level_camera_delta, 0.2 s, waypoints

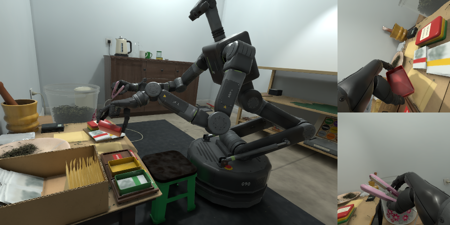R -327 218 1183, -36 42 -83, -79 -61 3, 36, tips 13 20 125, 23 72 125, 6 70 125, -10 41 61, -22 40 55. L -213 275 701, -28 85 -45, 95 30 -3, 88, tips 15 2 125, 24 -101 126, 6 -101 126, -10 -43 56, -22 -42 51. Base. Camera 379, 2 28 96, 100 -8 0

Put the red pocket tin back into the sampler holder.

R500500500500500500485t500505499i501498500m500498499r500500500l500500500 L510506484516489498485t500479501i499511502m500510500r500501501l500500500 B500500500
